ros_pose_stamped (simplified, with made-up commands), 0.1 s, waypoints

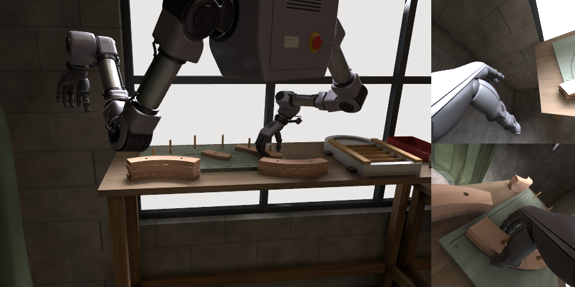R 349 -412 37, 0 -1 -100, 25 97 -1, 58, tips 15 6 125, 23 79 126, 5 79 126, -14 80 122, -33 71 110. L 530 328 291, 0 0 -100, -100 0 0, 96, tips 15 12 123, 26 -105 124, 5 -106 125, -16 -106 122, -40 -102 103. Base. Camera -592 664 493, 74 -60 -29, -63 -78 1
right_pose: {position: {x: 0.3492, y: -0.4123, z: 0.0372}, orientation: {x: 0.127, y: 0.992, z: -0.005, w: 0.003}}
right_gripper: {position: 0.0581}
right_thumb: {thumb_x: 0.0152, thumb_y: 0.0063, thumb_z: 0.1247}
right_index: {index_x: 0.0234, index_y: 0.0795, index_z: 0.1257}
right_middle: {middle_x: 0.0050, middle_y: 0.0794, middle_z: 0.1255}
right_ring: {ring_x: -0.0137, ring_y: 0.0797, ring_z: 0.1219}
right_little: {little_x: -0.0331, little_y: 0.0711, little_z: 0.1096}
left_pose: {position: {x: 0.5295, y: 0.3280, z: 0.2913}, orientation: {x: 0.707, y: -0.707, z: 0.000, w: 0.000}}
left_gripper: {position: 0.0960}
left_thumb: {thumb_x: 0.0150, thumb_y: 0.0120, thumb_z: 0.1231}
left_index: {index_x: 0.0259, index_y: -0.1054, index_z: 0.1244}
left_middle: {middle_x: 0.0050, middle_y: -0.1062, middle_z: 0.1253}
left_ring: {ring_x: -0.0161, ring_y: -0.1063, ring_z: 0.1217}
left_little: {little_x: -0.0397, little_y: -0.1020, little_z: 0.1032}
base: {forward: 0.0000, left: 0.0000, turn_left: 0.000}

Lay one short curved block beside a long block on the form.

right_pose: {position: {x: 0.3487, y: -0.4116, z: 0.0374}, orientation: {x: 0.128, y: 0.992, z: -0.005, w: 0.000}}
right_gripper: {position: 0.0612}
right_thumb: {thumb_x: 0.0152, thumb_y: 0.0082, thumb_z: 0.1242}
right_index: {index_x: 0.0240, index_y: 0.0831, index_z: 0.1256}
right_middle: {middle_x: 0.0050, middle_y: 0.0830, middle_z: 0.1254}
right_ring: {ring_x: -0.0143, ring_y: 0.0830, ring_z: 0.1219}
right_little: {little_x: -0.0357, little_y: 0.0845, little_z: 0.1090}
left_pose: {position: {x: 0.5295, y: 0.3282, z: 0.2915}, orientation: {x: 0.707, y: -0.707, z: 0.000, w: 0.000}}
base: {forward: -0.0002, left: 0.0002, turn_left: 0.000}
